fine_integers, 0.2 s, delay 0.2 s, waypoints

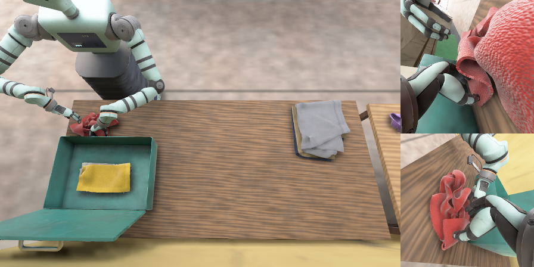R 475 -78 87, 13 -4 -99, 31 95 0, 53, tips 12 7 104, 18 72 105, 3 72 105. L 548 50 19, 37 0 -93, -15 99 -6, 37, tips 13 -14 104, 18 -64 105, 3 -64 105. Base. Camera 918 607 1135, -33 -1 -94, -1 100 -1
47513,-7762,8690,4662,29664,-260,5261,1235,656,10423,1784,7162,10520,344,7192,10519,54798,5020,1862,-2217,27494,-421,3747,1283,-1428,10438,1802,-6439,10515,329,-6430,10522,0,0,0

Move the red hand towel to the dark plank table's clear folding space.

47422,-7702,8607,4663,29664,-261,5273,1240,637,10422,1780,7184,10519,348,7213,10522,54995,4949,1811,-2213,27492,-412,3757,1295,-1418,10439,1799,-6445,10512,333,-6403,10516,5,36,2
